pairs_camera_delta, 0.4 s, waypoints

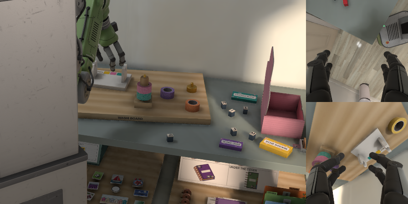R -149 -147 1791, 14 71 68, -60 -48 63, 60, tips 19 -38 147, 18 38 147, -18 38 147, -18 -38 147. L -652 -125 1665, 2 82 57, 24 55 -80, 126, tips 18 74 147, 18 -74 147, -18 -74 147, -18 74 147. Base. Camera 1707, 6 -88 -48

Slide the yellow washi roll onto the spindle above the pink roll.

R: position x=-36 y=-4 z=+24 rotation rx=-6.7 ry=-35.1 rz=-33.3 grip=+1 thumb thumb_x=+0 thumb_y=+0 thumb_z=+0 index index_x=+0 index_y=+0 index_z=+0 middle middle_x=+0 middle_y=+0 middle_z=+0 ring ring_x=+0 ring_y=+0 ring_z=+0 | L: position x=+0 y=+0 z=+1 rotation rx=+0.1 ry=+0.0 rz=+0.0 | base forward=+0 left=+0 turn_left=+0.0
